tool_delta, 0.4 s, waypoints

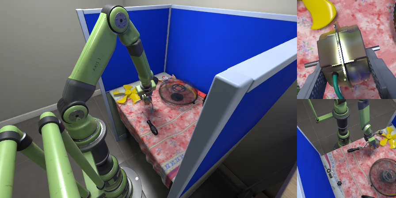R -17 520 635, -2 90 44, 91 -16 37, 56. Camera 646, 0 65 76, 100 0 0

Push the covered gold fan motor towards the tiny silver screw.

R493524483472475535461
